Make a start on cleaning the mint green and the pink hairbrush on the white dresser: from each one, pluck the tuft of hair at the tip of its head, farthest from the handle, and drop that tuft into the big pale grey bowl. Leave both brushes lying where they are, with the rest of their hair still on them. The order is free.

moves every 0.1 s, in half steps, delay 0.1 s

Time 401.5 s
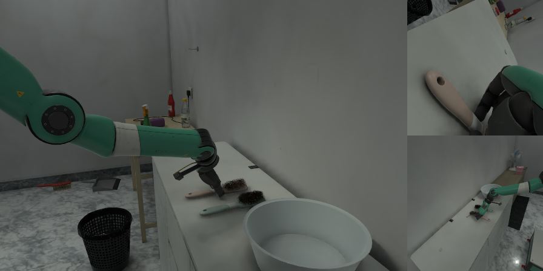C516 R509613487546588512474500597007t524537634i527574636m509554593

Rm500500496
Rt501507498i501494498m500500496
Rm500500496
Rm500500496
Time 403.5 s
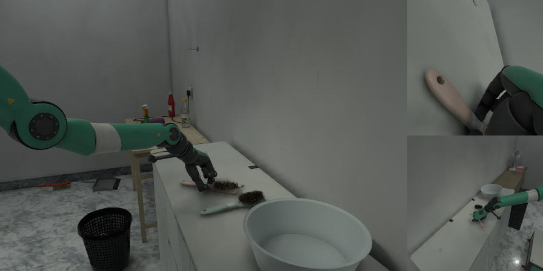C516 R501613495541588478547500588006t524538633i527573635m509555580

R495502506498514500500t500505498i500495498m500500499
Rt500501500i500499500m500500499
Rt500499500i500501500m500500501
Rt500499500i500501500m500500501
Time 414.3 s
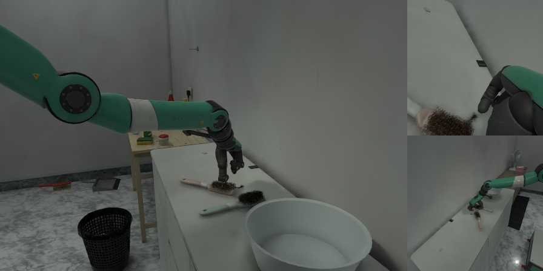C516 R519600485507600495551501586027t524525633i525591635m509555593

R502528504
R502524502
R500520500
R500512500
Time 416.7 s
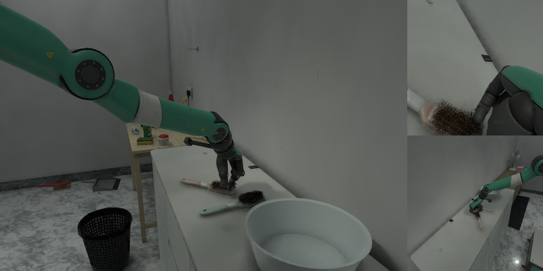C516 R520608486507600495551500586009t524532633i527570636m509555593

Ri501495499
Ri501495499
Ri501495499
hold
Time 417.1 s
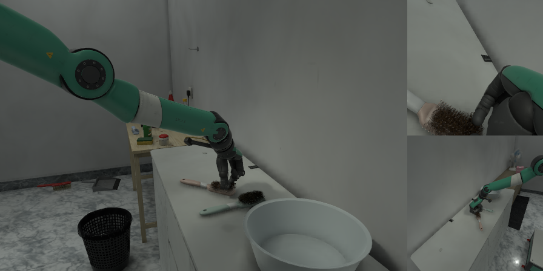C516 R520607486507600495551500586007t524532633i528565635m509555593

Rt500503499i500498499
Rt501509498i501494497m500500497
Rt501514496i502490494m500499496
Rt501513496i502489494m500499496
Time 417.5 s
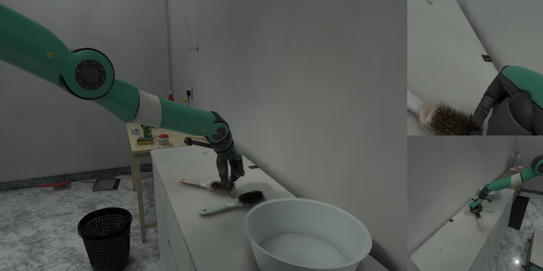C516 R520608486507600495551500586000t525538632i529561633m509555591

Rt501511497i502491495m500500496
Rt501511497m500500496
Rt501511496m500500496
R500502500502500498500t501512496m500500496
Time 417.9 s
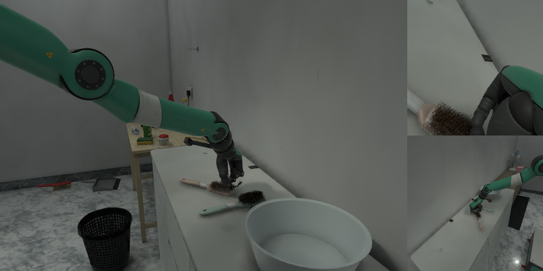C516 R520608486507600495551500586000t524542632i529557632m509554586

Rm500500496
Rm500500496
hold
Rt502511495m500501498
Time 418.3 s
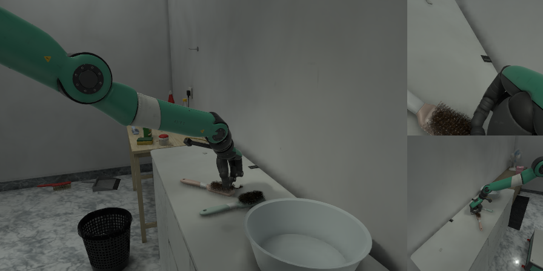C516 R520608486508600496551499586000t524543632i529558633m509554581

R498504500502500500500
R498504500502500498500m500501499
R498504498m500501499
hold
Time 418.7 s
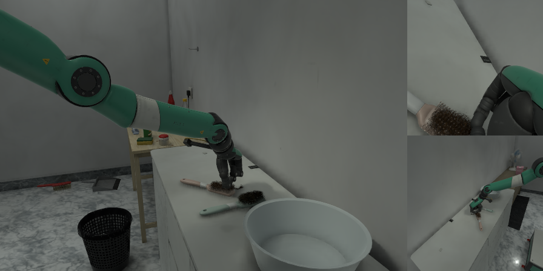C516 R520608486509600497551498586000t524543632i529558633m509555579

R498504498502500500500
hold
hold
hold
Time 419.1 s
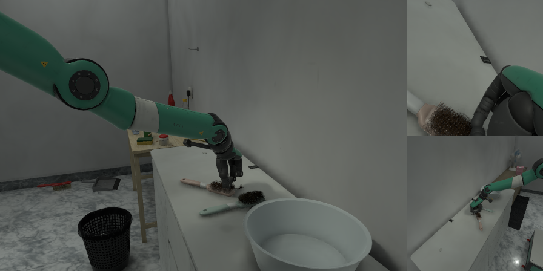C516 R520608486509600498551497586000t523544632i529558633m509556579

hold
hold
R498502496513500491500
R495498493526500485500
R491498487532500481500
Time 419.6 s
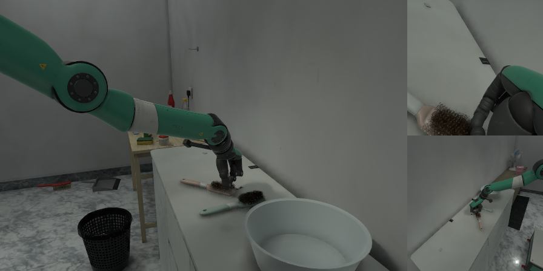C516 R520607486511599502550493586000t523544632i529558633m509556579

R493500487532500481500
R492504485526500485500
R490506483517500490500
R490508481509500493500
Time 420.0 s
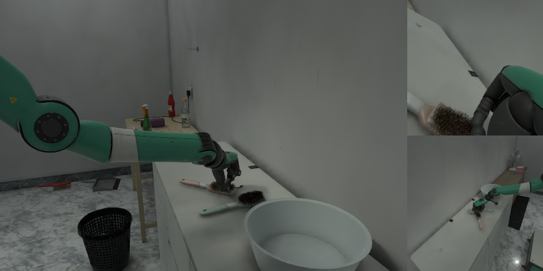C516 R519607485523595522548469582000t523544631i529558633m509556579

R490510483
R490512483
R488512483i502491494
R488514483
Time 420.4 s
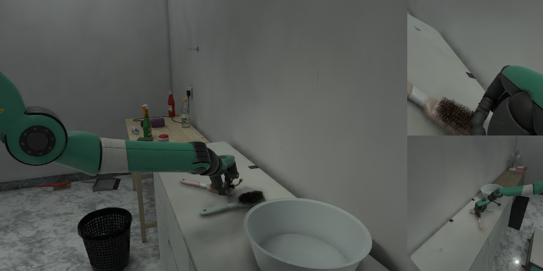C516 R517608481526593526547464581000t523544631i529558633m509556579

R490514483500500502500
R490512485496500504500
R491506487491500505500
R493502487487500507500
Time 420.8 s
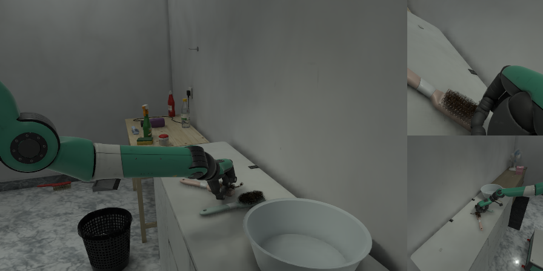C516 R515610478525594525548466581000t523544631i529558633m509556579

R493502489485500508500
R495498491485500508500
R497498492485500508500
R497498492487500509500
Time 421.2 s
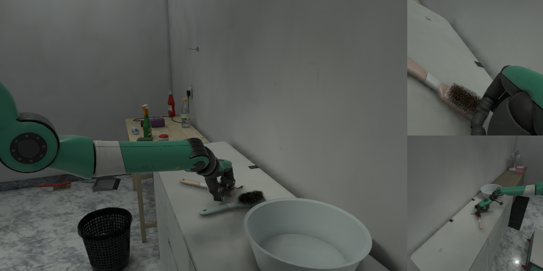C516 R513610475519597516549477584000t523544631i529558633m509556579

R497498494489500507500
R498498496494500503500i502494495
R500496498t502506497i501498497m500501497
R500490500496500504500t501501500i500502500
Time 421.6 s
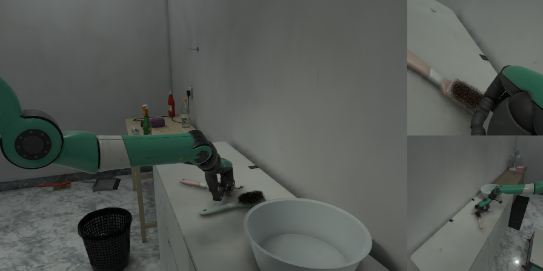C516 R512610473515599508550485585000t523544631i529558633m509556579

R500482500493500505500t501496501i500506502m500501497
R503470506492500503500m500499502
R505462511491500505500m500498506
R510452517491500505500t501503499i500497499m500498507
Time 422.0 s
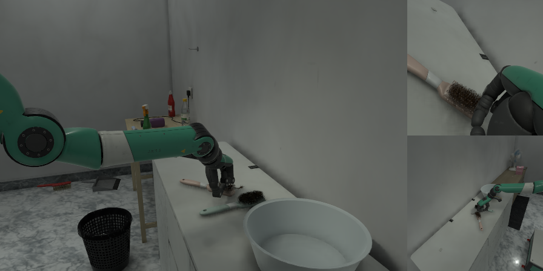C516 R512606473513599504550490586000t524542632i529564634m509557576

R514448522491500505500t501509496i501491495
R512446521491500505500t502512495i502489494m500501500
R512446519493500505500t501508497i501494496m500501497
R508452515496500504500t501503499i501499499
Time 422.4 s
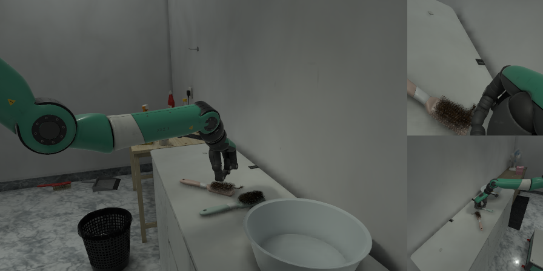C516 R515594478508600497551498586000t524545631i529560632m509556582

R507460511t500498500i500503501m500500497
R503476506t500495501i499505502m500501497
Rm500500501
Rt500502500i500498499m500499505
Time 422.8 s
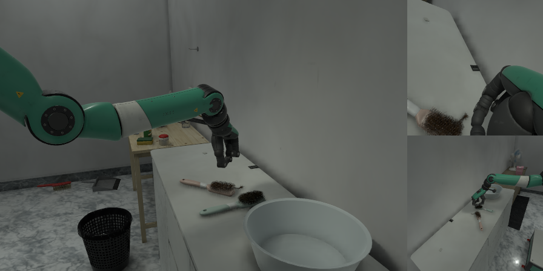C516 R516587480507600496551500586000t524543631i529563633m509556578

Rt501509497i501491496m500499504
Rt500501502i498510502m500499509
R502504502t500493502i498516502m500500508
R504510504502500502500t500487503i497520502m499500508
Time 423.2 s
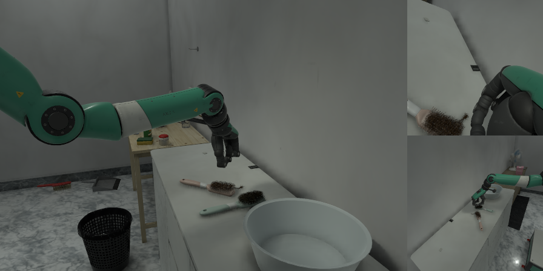C516 R516587480507600496551500586000t525544632i529567634m509554586

R503518508504500504500t500485501i497519501m499500505
R505522509504500504500t500487501i497516501
R505524509504502504500t500490501m500500501
R505526509503502506500t500495500
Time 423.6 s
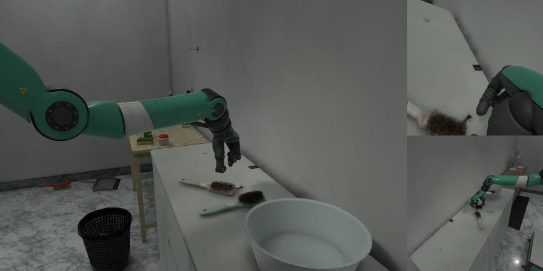C516 R517591481505600497551500586022t524529634i525589636m508555593

R505528509504500504500
R505528507504500502500
R503528506502500502500
R503528506
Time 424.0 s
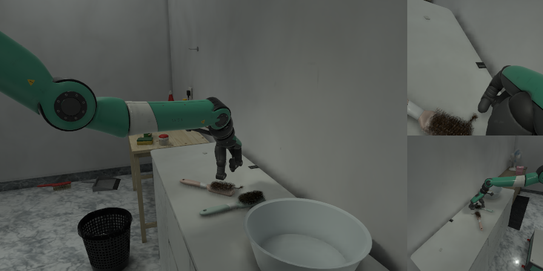C516 R518597483501600499551500586029t524524634i524593636m508555593

R502528504
R500528502
R502526504
R502524502
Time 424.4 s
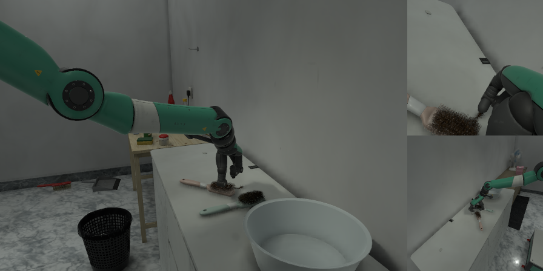C516 R518603484500600500551500586029t524524634i524593636m508555593

R502520500
R500518500
R500512500
R500506500
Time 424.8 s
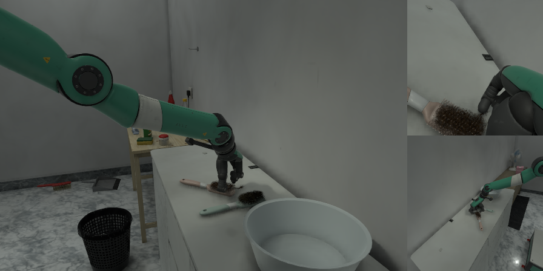C516 R518608484500600500551500586029t524524634i524593636m508555593

hold
R500500500
hold
Rt500504499i501495499
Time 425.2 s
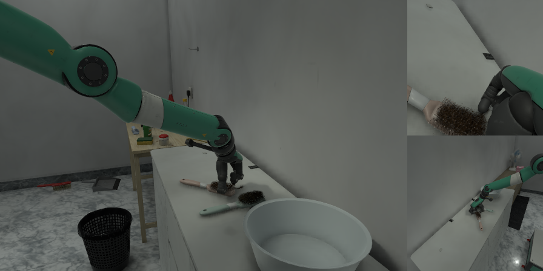C516 R518609484501600500551500586029t524524634i524593636m508555593

R500498500
Rt499504500
Rt499504500i500495500
Rt500501500i500495500
